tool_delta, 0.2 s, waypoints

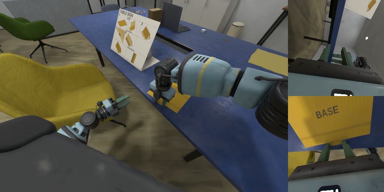R 82 451 325, -1 100 0, 73 1 -68, 39. L -92 465 356, 79 0 61, 0 -100 0, 36. Base. Camera 464, 0 77 63, 100 0 0

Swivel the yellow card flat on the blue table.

R501518501500500476497 L501500501 B500500500
